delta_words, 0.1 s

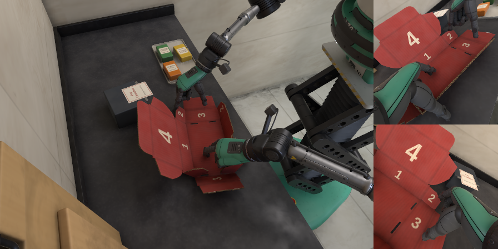R 10 712 633, 5 98 -20, -96 -1 -29, 64, tips 15 -7 125, 14 101 125, 6 44 74, -10 40 66, -21 39 59. L 120 724 443, 5 97 24, 97 1 -22, 96, tips 15 13 123, 24 -105 124, 7 -105 125, -10 -40 66, -21 -39 60. Base. Camera 743, 0 79 61, 100 0 0

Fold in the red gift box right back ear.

R right 18 up 5 near 8 tipaway 1 cw 1 tipleft 2 close 1t500500500i501500500m500500499r500500500l501500499 L right 2 down 13 near 1 tipright 3 close 1t500499501i500499500m495491500r500500500l500500500 B500500500
